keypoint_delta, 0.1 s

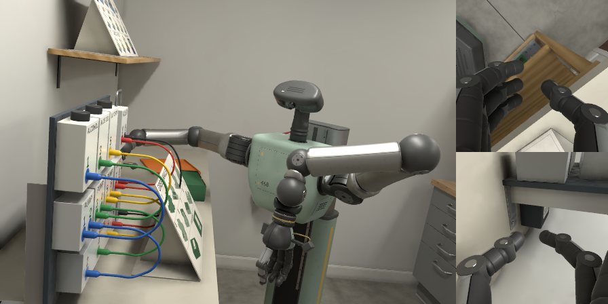R -403 481 1469, -4 33 -94, 9 -94 -33, 16, tips 0 -18 145, 23 99 132, 0 16 146, -23 101 130. L 175 530 981, -12 98 -14, -66 -19 -73, 20, tips 0 20 145, 23 -18 146, 0 -18 146, -23 -18 147. Base. Camera 1451, 3 21 98, 99 -13 0

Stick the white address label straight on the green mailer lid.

R499501497499505502500496499t500500500i500503497m500500500r500501499 L500501500497499497503500503t500500501i500500500m500501500r500500500 B500500500
